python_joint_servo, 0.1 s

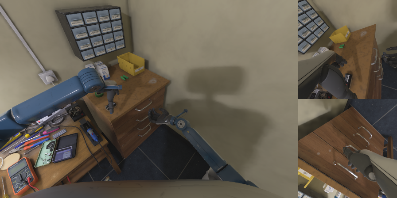R joints 11 24 -30 95 -105 26 -51, 766 -42 70, 61 69 38, 25 29 -92, 0, tips 91 136 113, 33 114 149, 7 120 158, -19 111 150, -45 97 129. L joints 53 51 -55 126 41 -90 61, 668 212 222, 0 0 -100, -100 0 0, 136, tips 21 15 175, 30 -148 177, 6 -149 178, -18 -150 173, -40 -147 146. Torso joints 391. Camera 139 -1 749, 72 -1 -69, -2 -100 0
right.servo_j([0.187, 0.425, -0.519, 1.660, -1.827, 0.447, -0.889])
right.gripper.move(0.000)
right.move_thumb(0.091, 0.136, 0.113)
right.move_index(0.033, 0.114, 0.149)
right.move_middle(0.007, 0.120, 0.158)
right.move_ring(-0.019, 0.111, 0.150)
right.move_little(-0.045, 0.097, 0.129)
left.servo_j([0.931, 0.887, -0.960, 2.197, 0.714, -1.563, 1.063])
left.gripper.move(0.136)
left.move_thumb(0.021, 0.015, 0.175)
left.move_index(0.030, -0.148, 0.177)
left.move_middle(0.006, -0.149, 0.178)
left.move_ring(-0.018, -0.150, 0.173)
left.move_little(-0.040, -0.147, 0.146)
torso.move(0.391)

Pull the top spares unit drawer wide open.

right.servo_j([0.238, 0.374, -0.542, 1.586, -1.837, 0.443, -0.900])
right.move_thumb(0.092, 0.136, 0.113)
